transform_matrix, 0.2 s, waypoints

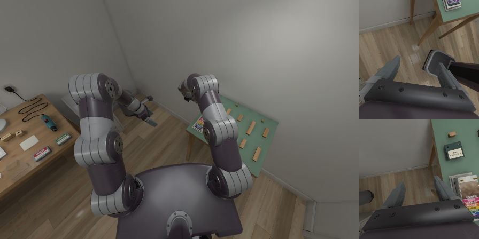R 636 -189 97, 35 -36 -87, -71 -70 0, 75. L 481 108 112, 2 -43 -90, -96 -26 10, 94. Base. Camera 15 -9 761, 56 -7 -83, -13 -99 0
right matrix: 0.607 -0.713 0.350 0.636 -0.616 -0.701 -0.359 -0.189 0.501 0.003 -0.865 0.097; gripper: 0.075
left matrix: 0.277 -0.961 0.023 0.481 -0.862 -0.259 -0.435 0.108 0.424 0.101 -0.900 0.112; gripper: 0.094
base: 0.000 0.000 0.000

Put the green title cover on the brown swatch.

right matrix: 0.618 -0.702 0.354 0.631 -0.606 -0.713 -0.353 -0.238 0.500 0.004 -0.866 0.089
left matrix: 0.277 -0.961 0.024 0.481 -0.863 -0.259 -0.433 0.108 0.423 0.099 -0.901 0.112
